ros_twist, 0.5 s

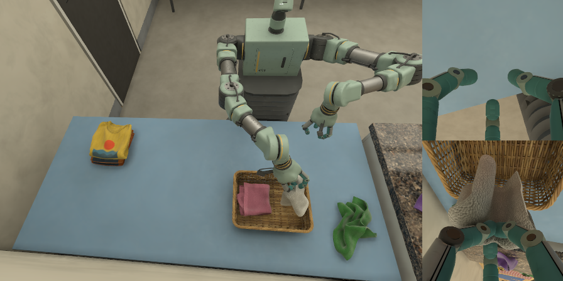R 690 63 1001, 21 44 -87, -87 48 3, 4, tips 0 -2 145, 1 7 146, -19 8 144. L 435 176 989, 0 0 -100, 18 -98 0, 41, tips 0 29 147, 25 -14 147, -24 -14 147. Base. Camera 978 -167 1835, -49 -10 -87, -8 99 -7

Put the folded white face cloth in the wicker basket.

right_twist: {linear: {x: 0.000, y: 0.049, z: -0.032}, angular: {x: 0.06, y: -0.02, z: -0.01}}
right_gripper: {position: 0.036}
right_thumb: {thumb_x: 0.000, thumb_y: 0.000, thumb_z: 0.000}
right_index: {index_x: 0.000, index_y: 0.000, index_z: 0.000}
right_middle: {middle_x: 0.000, middle_y: 0.000, middle_z: 0.000}
left_twist: {linear: {x: 0.000, y: 0.000, z: 0.000}, angular: {x: 0.00, y: 0.00, z: 0.00}}
left_gripper: {position: 0.042}
left_thumb: {thumb_x: 0.000, thumb_y: 0.000, thumb_z: 0.000}
left_index: {index_x: 0.000, index_y: 0.000, index_z: 0.000}
left_middle: {middle_x: 0.000, middle_y: 0.000, middle_z: 0.000}
cmd_vel: {linear: {x: 0.000, y: 0.000}, angular: {z: 0.000}}
